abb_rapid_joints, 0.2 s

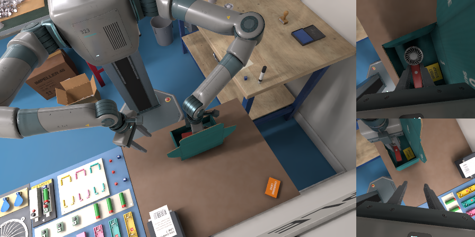R joints 106 23 -112 112 92 -57 33, 557 -6 185, 10 21 -97, 82 -57 -4, 58. L joints 89 42 -114 111 80 -67 148, 545 224 33, -1 0 -100, 98 -22 -1, 30. Torso joints 733. Base. Camera 945 94 999, -47 7 -88, 36 92 -12
T_ROB_R: MoveAbsJ [106.1,22.8,-112.1,112.1,92.5,-57.4,32.8], vmax, fine, tool0;
T_ROB_R: g_MoveTo 57.6;
T_ROB_L: MoveAbsJ [89.3,41.7,-114.2,110.5,80.4,-67.3,148.2], vmax, fine, tool0;
T_ROB_L: g_MoveTo 29.7;
Set_torso [732.7];
Set_base [0.0,0.0,0.0];

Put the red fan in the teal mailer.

T_ROB_R: MoveAbsJ [106.1,22.8,-112.1,112.3,92.4,-57.4,32.9], vmax, fine, tool0;
T_ROB_R: g_MoveTo 56.1;
T_ROB_L: MoveAbsJ [87.9,41.6,-114.4,109.9,78.8,-66.3,148.4], vmax, fine, tool0;
T_ROB_L: g_MoveTo 27.1;
Set_base [0.1,0.1,0.0];
